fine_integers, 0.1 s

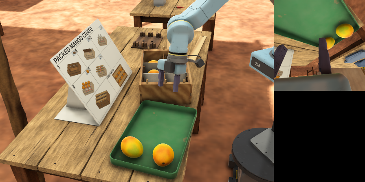R 699 136 163, 19 23 -95, -28 95 17, 67. Camera 1093 902 708, -27 -80 -54, -94 35 -4
69943,13571,16268,-3829,28770,2987,6686

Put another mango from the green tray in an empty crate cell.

71181,16662,15487,-7510,27650,2557,6686
